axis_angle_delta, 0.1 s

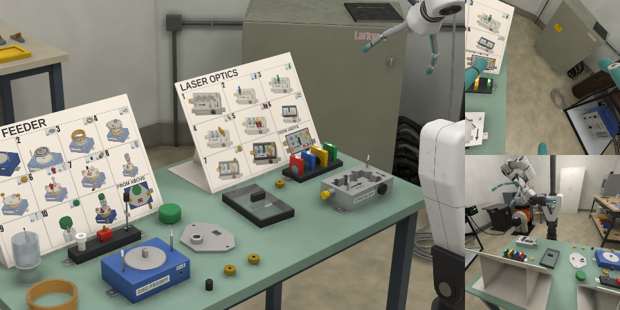R 444 -251 386, 69 -40 -60, -42 -90 11, 175, tips 0 -96 200, 83 48 200, -83 48 200. Base. Camera -775 1225 946, 72 -56 -42, -61 -79 1

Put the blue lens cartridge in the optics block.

position: 0.1 0.1 0.0; rotation: 0.94 0.06 0.34 2.9; gripper: 17.1; thumb: 0.0 0.6 0.0; index: -0.5 -0.3 0.0; middle: 0.5 -0.3 0.0
